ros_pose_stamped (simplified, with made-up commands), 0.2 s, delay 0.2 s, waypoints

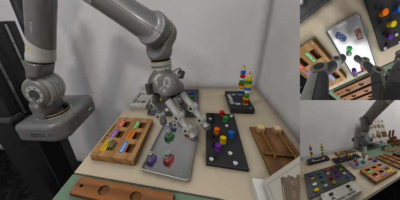R 555 -68 89, 4 -4 -100, 78 -62 6, 22, tips 0 -24 176, 30 124 157, 0 21 178, -30 123 159. Base. Camera 606 -521 391, -20 88 -43, 98 17 -11
pose: {position: {x: 0.5547, y: -0.0678, z: 0.0893}, orientation: {x: 0.901, y: 0.433, z: 0.012, w: 0.026}}
gripper: {position: 0.0218}
thumb: {thumb_x: 0.0000, thumb_y: -0.0237, thumb_z: 0.1759}
index: {index_x: 0.0303, index_y: 0.1241, index_z: 0.1573}
middle: {middle_x: 0.0000, middle_y: 0.0214, middle_z: 0.1784}
ring: {ring_x: -0.0303, ring_y: 0.1227, ring_z: 0.1589}
base: {forward: 0.0000, left: 0.0000, turn_left: 0.000}

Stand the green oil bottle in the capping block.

pose: {position: {x: 0.5547, y: -0.0677, z: 0.0737}, orientation: {x: 0.900, y: 0.435, z: 0.010, w: 0.026}}
thumb: {thumb_x: 0.0000, thumb_y: -0.0233, thumb_z: 0.1759}
index: {index_x: 0.0303, index_y: 0.1245, index_z: 0.1570}
middle: {middle_x: 0.0000, middle_y: 0.0215, middle_z: 0.1784}
ring: {ring_x: -0.0303, ring_y: 0.1251, ring_z: 0.1565}
base: {forward: 0.0001, left: 0.0000, turn_left: 0.001}
